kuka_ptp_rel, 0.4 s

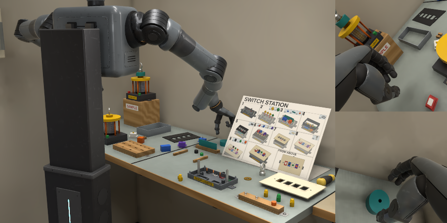R joints 41 44 -72 68 23 -61 105, 643 -328 73, 0 0 -100, 68 -73 0, 68, tips 16 4 124, 27 89 125, 6 89 125, -13 40 66. L joints 47 83 -67 88 119 -36 -44, 578 404 218, 0 -1 -100, -74 67 -1, 17, tips 16 -30 123, 25 -64 125, 6 -63 124, -13 -40 66. Torso joints 895. Base. Camera -1151 -834 581, 89 41 -21, 42 -91 -1

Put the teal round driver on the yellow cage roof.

R: PTP_REL {A1 -0.40, A2 -1.92, A3 -0.48, A4 -3.31, A5 -0.74, A6 1.84, A7 0.31}
R: GRIP(68.6)
L: PTP_REL {A1 0.00, A2 -0.03, A3 0.01, A4 -0.06, A5 0.03, A6 -0.03, A7 -0.04}
L: GRIP(17.1)
